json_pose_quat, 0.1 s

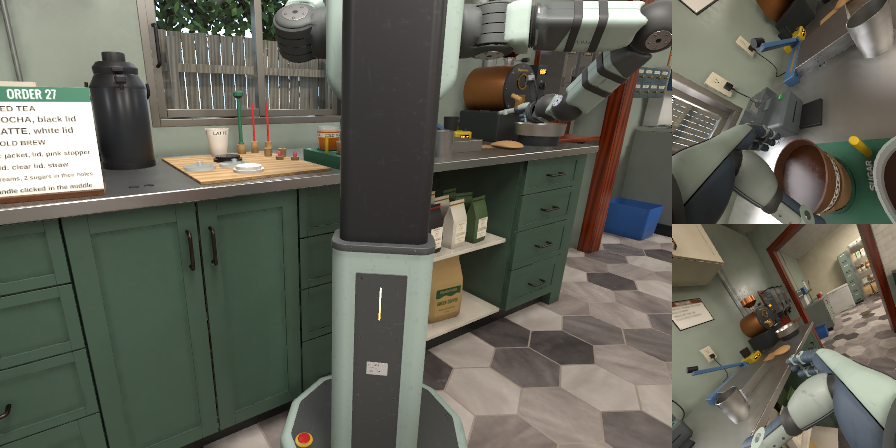R 417 -378 1091, 76 63 -18, 64 -77 0, 81, tips 13 -16 101, 18 94 102, 3 95 103, -11 95 99. L 616 104 1056, 2 1 -100, -100 9 -2, 81, tips 12 18 99, 17 -97 100, 3 -98 100, -11 -98 97. Base. Camera -902 2 1131, 95 12 -30, 12 -99 1
{"right": {"position": [0.417, -0.378, 1.091], "rotation": [0.216, -0.722, -0.259, -0.604], "gripper": 0.081, "thumb": [0.013, -0.016, 0.101], "index": [0.018, 0.094, 0.102], "middle": [0.003, 0.095, 0.103], "ring": [-0.011, 0.095, 0.099]}, "left": {"position": [0.616, 0.104, 1.056], "rotation": [0.012, -0.675, 0.737, -0.003], "gripper": 0.081, "thumb": [0.012, 0.018, 0.099], "index": [0.017, -0.097, 0.100], "middle": [0.003, -0.098, 0.100], "ring": [-0.011, -0.098, 0.097]}, "base": [0.000, 0.000, 0.000]}

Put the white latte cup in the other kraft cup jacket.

{"right": {"rotation": [0.216, -0.722, -0.260, -0.604], "gripper": 0.080, "thumb": [0.013, -0.015, 0.101], "index": [0.018, 0.095, 0.101]}, "left": {"position": [0.605, 0.115, 1.074], "rotation": [0.012, -0.680, 0.733, -0.002], "thumb": [0.012, 0.012, 0.101], "index": [0.017, -0.093, 0.101], "middle": [0.003, -0.096, 0.101], "ring": [-0.011, -0.098, 0.098]}}
